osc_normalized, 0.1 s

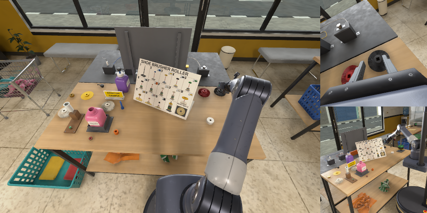R 780 -275 81, 73 -9 -67, -16 -99 -4, 52. Base. Head 2 50. Camera 19 155 733, 65 3 -76, 4 -100 0

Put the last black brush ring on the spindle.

[0.018, -0.018, -0.031, -0.014, 0.002, 0.028, 0.05, 0.000, 0.000, 0.000, 0.000, 0.000]
